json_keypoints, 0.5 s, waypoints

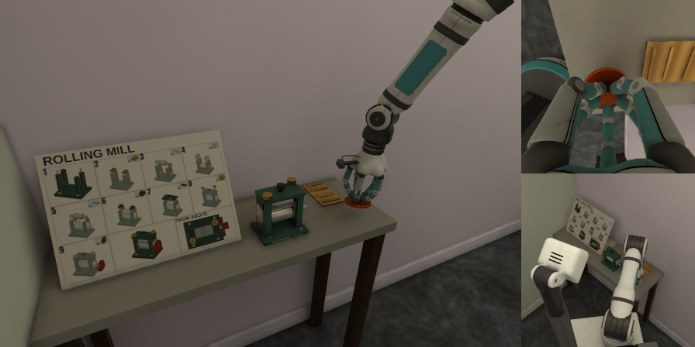R 601 -210 878, 9 -1 -100, -32 -95 -2, 20, tips 0 -18 146, 18 -6 146, 11 15 146, -10 14 146, -17 -6 146. Base. Camera 684 638 1364, 23 -86 -46, -97 -26 0
{"arm": {"points": [589.6, -208.3, 997.5, 607.4, -190.8, 878.4, 594.4, -229.0, 877.6], "thumb": [0.0, -18.3, 145.8], "index": [18.2, -6.2, 145.7], "middle": [11.3, 15.0, 146.0], "ring": [-10.2, 14.1, 146.1], "little": [-16.5, -5.6, 145.6]}, "base": [0.0, 0.0, 0.000]}

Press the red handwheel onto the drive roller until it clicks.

{"arm": {"points": [610.5, -236.3, 994.1, 636.1, -191.9, 884.9, 623.5, -212.8, 876.5], "thumb": [0.0, -1.5, 135.9], "index": [-4.5, 2.5, 131.0], "middle": [-3.6, -4.9, 130.3], "ring": [4.8, -5.8, 130.2], "little": [5.4, 1.4, 131.6]}, "base": [0.2, 0.2, 0.000]}
